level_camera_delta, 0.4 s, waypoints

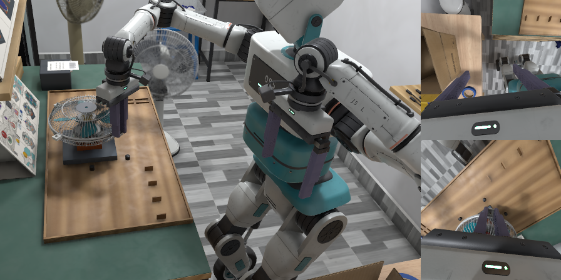R -192 735 1041, 0 100 0, -50 0 -87, 18. L 218 558 696, 0 100 0, -45 0 89, 128. Base. Camera 865, 6 58 81, 99 -10 0

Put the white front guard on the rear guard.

R500499500500500500517 L500500500 B500500500
